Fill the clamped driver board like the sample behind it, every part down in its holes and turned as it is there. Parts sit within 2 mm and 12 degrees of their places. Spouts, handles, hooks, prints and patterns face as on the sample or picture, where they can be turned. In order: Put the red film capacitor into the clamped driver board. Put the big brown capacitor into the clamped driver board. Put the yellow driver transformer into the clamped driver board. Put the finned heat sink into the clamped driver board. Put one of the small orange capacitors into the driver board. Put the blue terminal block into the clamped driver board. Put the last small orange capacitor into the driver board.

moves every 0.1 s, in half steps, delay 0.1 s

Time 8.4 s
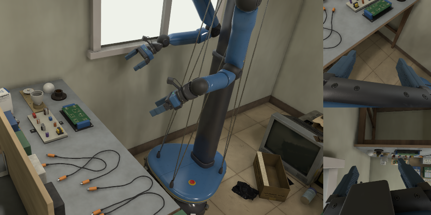C532 R475691655424552461556522420094e592644706 L512692545424564509523513596094e606662602

hold
R500494500 L500494500
R500480500e500482500 L500480500e500482500
R500466500e500464500 L500466500e500464500
R500464500e498458499 L500464500e500458500
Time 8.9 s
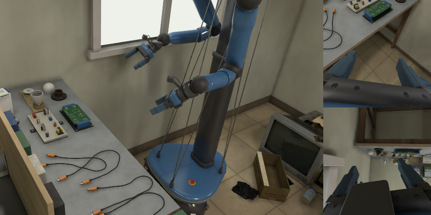C532 R475687655424552461556522420094e593640706 L512688545424564509523513596094e606658602

R500472500e500470500 L500472500e500468500
R500486500e500486500 L500486500e500486500
hold
hold
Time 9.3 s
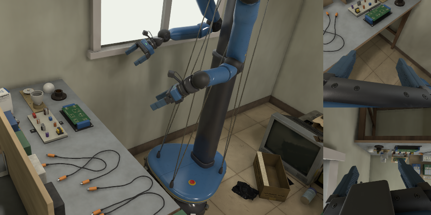C532 R475683655424552461556522420094e592636706 L512684545424564509523513596094e606654602

R500498500
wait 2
B502501501
B507502502
B512503503
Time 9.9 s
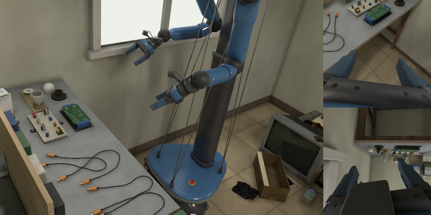C532 R475683654424552461556522420094e591636705 L512684544424564509522513597094e605654601

B517505505
B522506506
B527507508
B530508509
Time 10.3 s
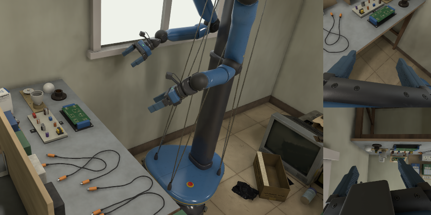C532 R469683646425552460557522421094e584636698 L508684537424564508521513597094e600654595

B533510510
B536511510
B539511511
B540511512
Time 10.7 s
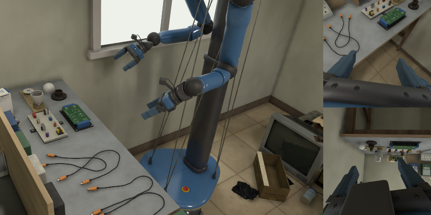C532 R460683632426552458560522423094e575636688 L502684524423564506518513597094e593654586

B542512513
B543513513
B543513512
B542512512
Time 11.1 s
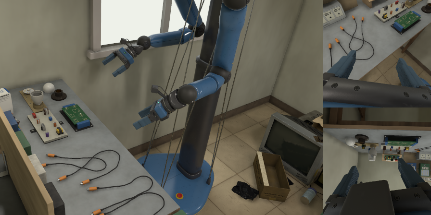C532 R447683610428552455563522425094e558636669 L494684504423564502514513598094e581654567

B541512512
B539511512
B537510511
B535510510
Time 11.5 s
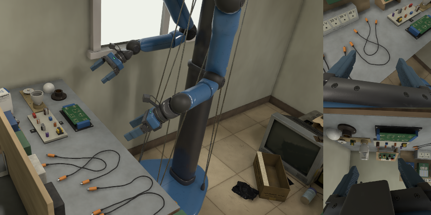C532 R436683590430553452566522428094e545636654 L487685486423564500510513599094e572654553

B532509509
B527508508
B523507507
B519505506
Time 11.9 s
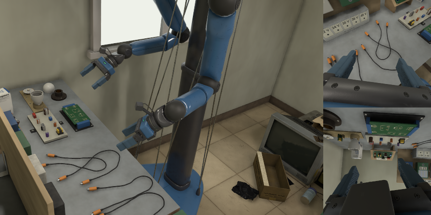C532 R429683575431553450568522430094e537636643 L482685472423564498508513599094e566654543

B514504504
B509502503
hold
hold
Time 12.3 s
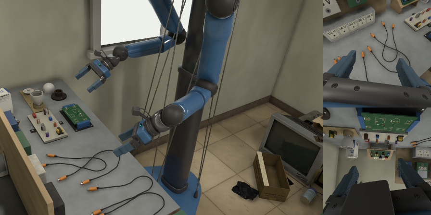C532 R426683569432553449568522430094e534636639 L481685467423564497507513599094e564654539

hold
hold
hold
hold
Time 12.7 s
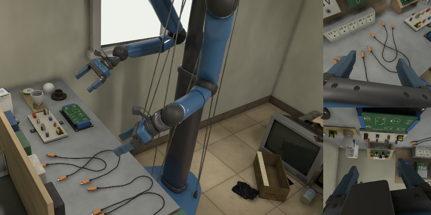C532 R427683570432552449568522430094e534636639 L481684468423564497507513599094e564654539

hold
hold
hold
hold
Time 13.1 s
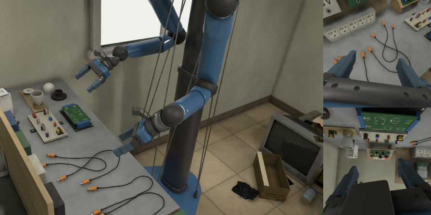C532 R426683569432553449568522430094e534636639 L481684467423564497507513599094e564654539

R498502499502500497460
R494506495506500492460
R484512491514496485460
R476520485520494477500
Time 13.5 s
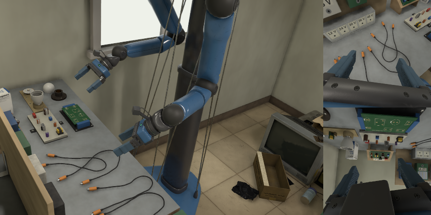C532 R426684569433555450569521431094e532637639 L481684467423564497507513599094e564654539

R464528478529488469500
R456532475537482465460
R450530473541476466460
R447530470544472465472
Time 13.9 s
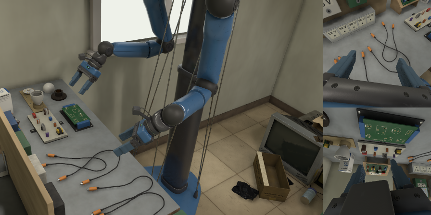C532 R418690565451577459579519442054e516648628 L481684467423564497507513599094e564654539

R447528470544470468500
R448524473545466474500
R446522475544464478500
R445520476544462481500
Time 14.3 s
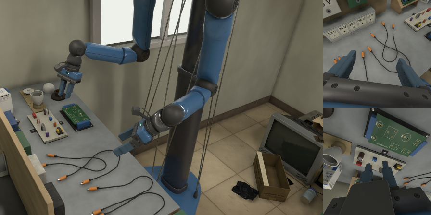C532 R405697557481597484595514472026e479654607 L481684467423564497507513599094e564654539

R444518478546460485500
R443518479546460489500
R443518482544458495500
R444520485544456498500
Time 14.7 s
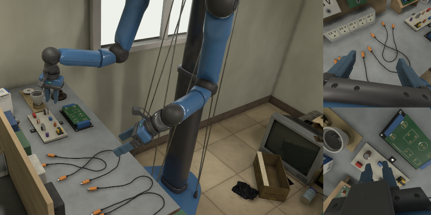C532 R392701552492599515600507506026e459647590 L481684467423564497507513599094e564654539

R444522488545454504500
R446524492541454509500
R451532495539454512500
R458540499535458514500
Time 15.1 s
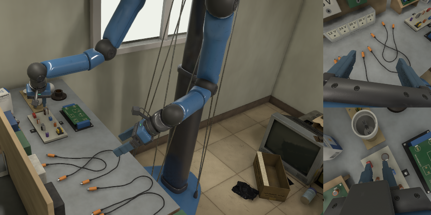C532 R379706550479588542591502542026e450639577 L481684467423564497507513599094e564654539

R472548501524468511500
R485550504514480508500
R496538505
R500522503499496502500
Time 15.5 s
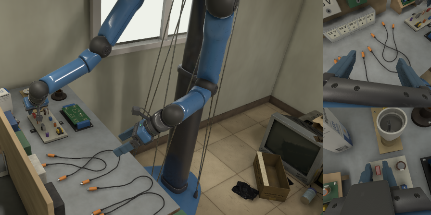C532 R374715550464579550580499559026e447635572 L481684467423564497507513599094e564654539

R502510501
R502504501
hold
hold
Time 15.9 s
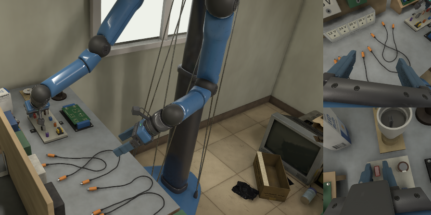C532 R374718550462579549579500561026e446635571 L481684467423564497507513599094e564654539

R500500500500502500482
hold
hold
hold
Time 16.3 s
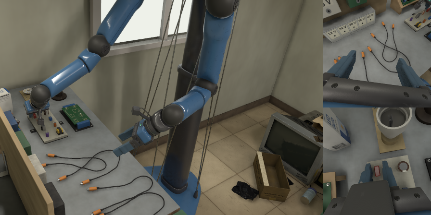C532 R374718550463579549580500560016e446634571 L481684467423564497507513599094e564654539

hold
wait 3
R502492501
R502484501
R507472500
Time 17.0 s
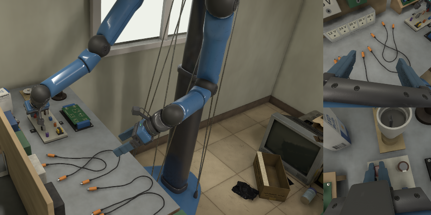C532 R374718550463579549580500560011e447635571 L481684467423564497507513599094e564654539

R517466498
R538472496
R559482495
R578492493
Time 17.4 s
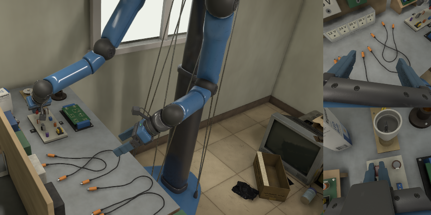C532 R378711550463579549580500560011e453640576 L481684467423564497507513599094e564654539

R588498494
R592500492
R592500492
R593502493
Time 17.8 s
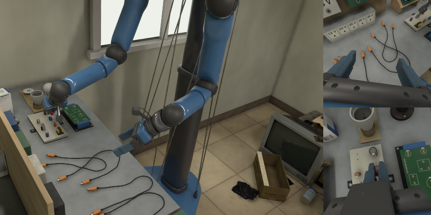C532 R400710548463579549580500560011e468648584 L481684467423564497507513599094e564654539

R590502493
R580500493
R566500492
R544504495
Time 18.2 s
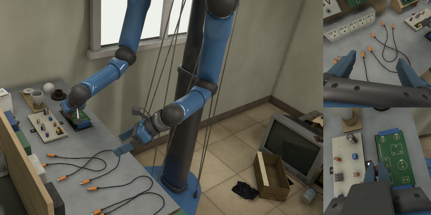C532 R417710546462579549580500560011e475650588 L481684467423564497507513599094e564654539

R524506498
R510504500
hold
hold
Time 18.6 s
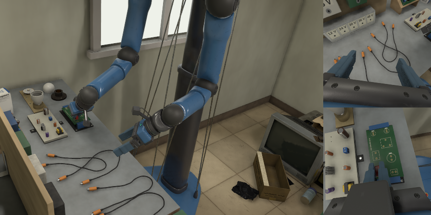C532 R423711546463579549580500560011e477651589 L481684467423564497507513599094e564654539

hold
R498504499
R500508497
R501508498
R500508500
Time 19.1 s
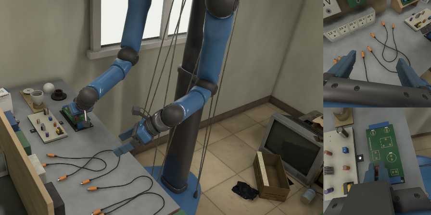C532 R423713545463579549580500560011e477651588 L481684467423564497507513599094e564654539

R499508502
R500508500
hold
hold
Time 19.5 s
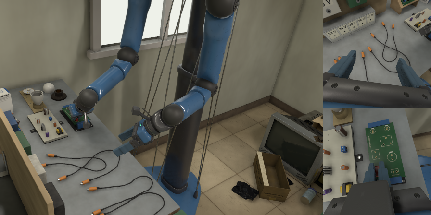C532 R423714545463579549580500560011e476651588 L481684467423564497507513599094e564654539

hold
R499500502500500500507
hold
hold
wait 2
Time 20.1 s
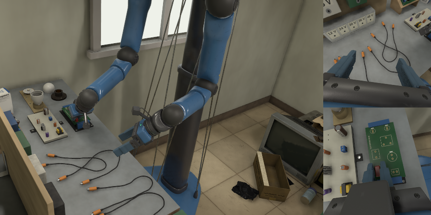C532 R423714545463579549580500560018e476651588 L481684467423564497507513599094e564654539

hold
R500496500500500500518
R500490500
R500482500
R500472500
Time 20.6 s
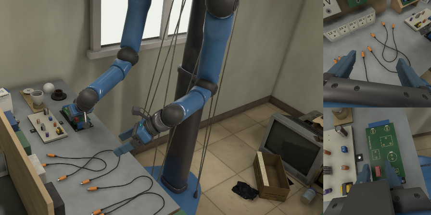C532 R423713545463579549580500560036e477651588 L481684467423564497507513599094e564654539

R489472504
R473484509502500501500
R452494517503500502500
R432496524505500504500
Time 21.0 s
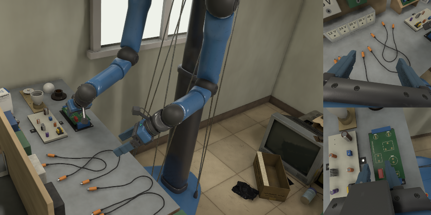C532 R420708546463578550580500560036e476651589 L481684467423564497507513599094e564654539

R417498527506498505500
R410500530508498506500
R410498530506500505500
R414498530506500505500
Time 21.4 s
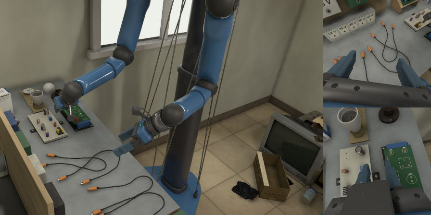C532 R403708552460575553580500561036e470649586 L481684467423564497507513599094e564654539

R425504526505500506500
R446514519
R466524512503498502500
R485532506502498501500
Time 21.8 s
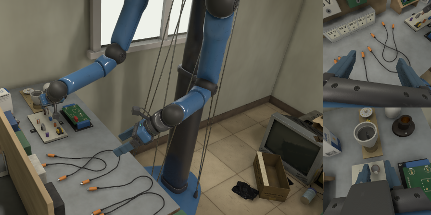C532 R387710558458572556580500560036e462646583 L481684467423564497507513599094e564654539

R496528499
R501520498
R501510498
hold
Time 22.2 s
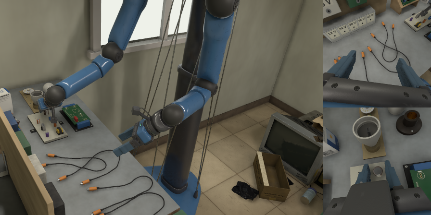C532 R385716559457571556579500561036e460645581 L481684467423564497507513599094e564654539

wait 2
R500500500500500500481
hold
R500498500
hold
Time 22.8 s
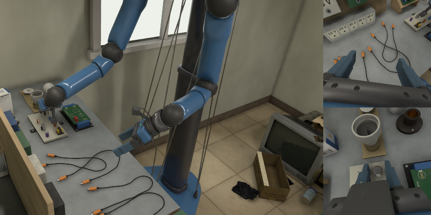C532 R385716558457571556579500561036e459645581 L481684467423564497507513599094e564654539

hold
hold
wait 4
R500494500
R500484500500498500500
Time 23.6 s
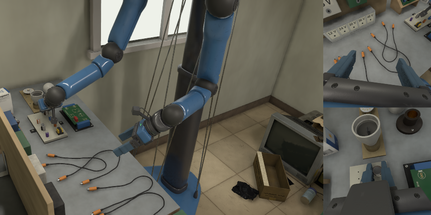C532 R385716559457571556579500561021e460645581 L481684467423564497507513599094e564654539

R503472500500492500500
R507466500500482500500
R511472498500466500500
R515484496502450501500
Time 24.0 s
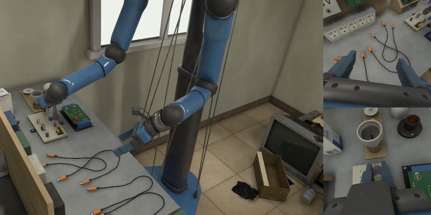C532 R385711558453571553575500566021e464648585 L481684467423564497507513599094e564654539

R520492497502440501500
R522498494500434500500
R524500491500432500500
R524500491499432502500
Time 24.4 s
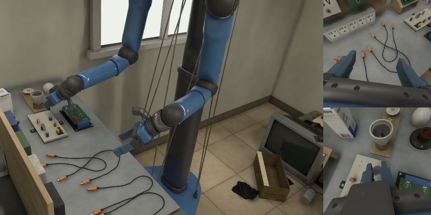C532 R390708557434571524533500594021e482654605 L481684467423564497507513599094e564654539

R526502492500432500500
R529502492500432500500
R530500490500434500500
R529500492500438500500
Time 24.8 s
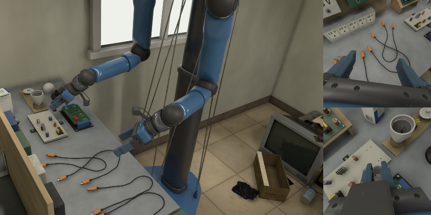C532 R396709555431571488482500598021e494654618 L481684467423564497507513599094e564654539

R529500492500440500500
R528500493500444500500
R528500493500446500500
R529500495500444500500
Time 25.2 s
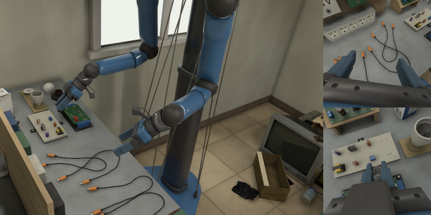C532 R402709553443571459442500581021e502653621 L481684467423564497507513599094e564654539

R529500495500444500500
R535500494500440500500
R539500495500434500500
R539498495499430502500
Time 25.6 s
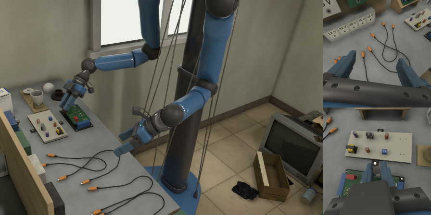C532 R410709552466571439413500548021e502653617 L481684467423564497507513599094e564654539

R540498497500430500500
R542500501500430500500
R543500503500430500500
R542500504501432498500
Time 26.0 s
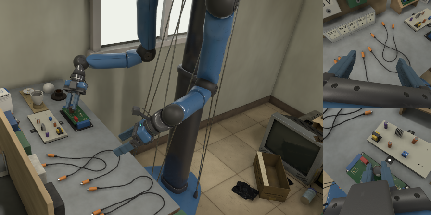C532 R417708552497571429400499504021e496654614 L481684467423564497507513599094e564654539

R541500506501432498500
R535500507501438498500
R531500506500448500500
R522502504502464501500
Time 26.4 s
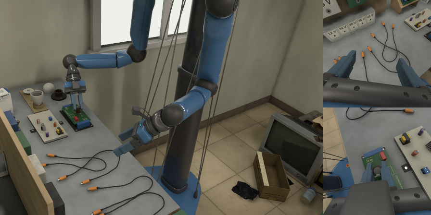C532 R426708553531570436410500456021e484654611 L481684467423564497507513599094e564654539

R512504504502480501500
R506502502500490500500
hold
hold
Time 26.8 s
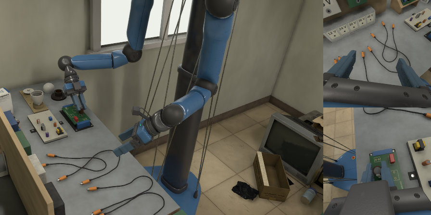C532 R429709554543571444420500439021e480654609 L481684467423564497507513599094e564654539

R498504499
R498508499
R498510499
R500510500
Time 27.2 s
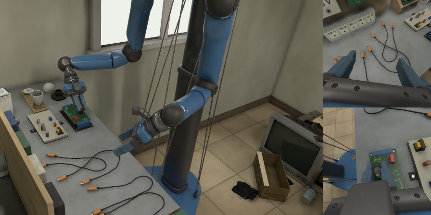C532 R429710554543571444421500439021e479654609 L481684467423564497507513599094e564654539

R500508500
R500508500
hold
hold
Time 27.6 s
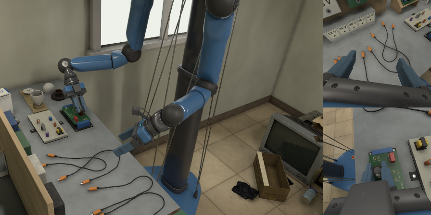C532 R429712554543571444421500439021e479654609 L481684467423564497507513599094e564654539

R500502500500500500510
R500502500500500500507
hold
hold
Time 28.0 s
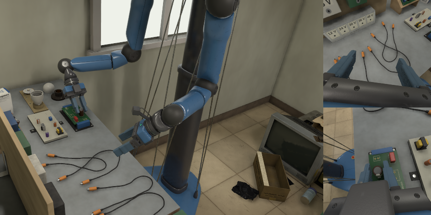C532 R429712554543571444421500439030e479654609 L481684467423564497507513599094e564654539

R502498501500500500512
R502492501
R500484500
R500474500
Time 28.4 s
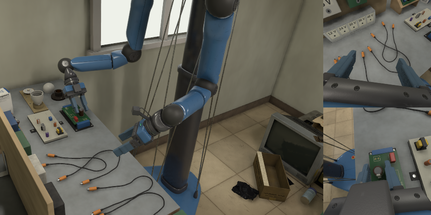C532 R429711554543571444421500439042e479654609 L481684467423564497507513599094e564654539

R500466497500504500500
R494474488500514500500
R490486477500526500500
R484494465500542500500
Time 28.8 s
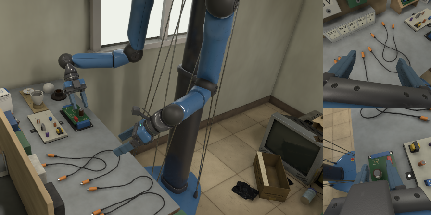C532 R428706552538571441416500446042e481654610 L481684467423564497507513599094e564654539

R475498456500556500500
R472500451500564500500
R470498450500568500500
R469500451500568500500
